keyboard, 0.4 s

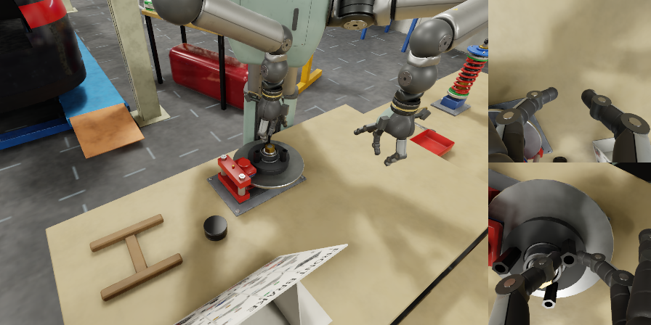R 86 573 768, -1 100 0, 51 1 86, 13, tips 0 -17 144, 23 85 143, 0 14 146, -23 89 140. L 393 513 604, 1 100 0, 27 0 -96, 28, tips 0 24 145, 23 -102 129, 0 -22 147, -23 -102 129. Base. Camera 707, 1 67 74, 100 -1 0

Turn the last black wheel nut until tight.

R> s1 k1 e47 x13
